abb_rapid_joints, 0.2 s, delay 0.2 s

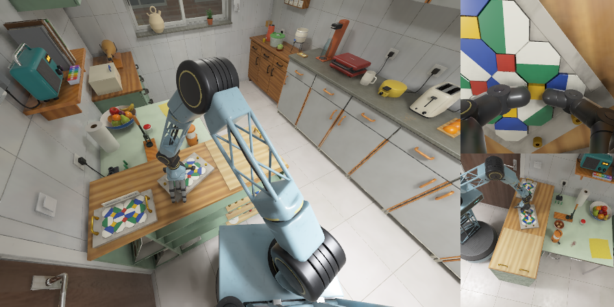R joints -34 49 17 106 -27 28 -111, 497 468 32, 0 0 -100, -100 -1 0, 13, tips 0 -20 158, 30 118 163, 0 16 160, -30 116 164. Torso joints 624. Base. Camera 15 201 908, 62 -3 -79, -4 -100 0
MoveAbsJ [-34.1,49.4,16.6,106.3,-27.4,28.0,-111.1], vmax, fine, tool0;
g_MoveTo 13.4;
Set_thumb [0.0,-20.4,158.4];
Set_index [30.3,117.5,163.1];
Set_middle [0.0,16.3,160.2];
Set_ring [-30.3,116.1,163.9];
Set_torso [623.8];
Set_base [0.0,0.0,0.0];

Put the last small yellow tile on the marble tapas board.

g_MoveTo 18.9;
Set_thumb [0.0,-22.6,158.4];
Set_index [30.3,121.3,159.8];
Set_middle [0.0,19.0,160.2];
Set_ring [-30.3,120.0,160.4];
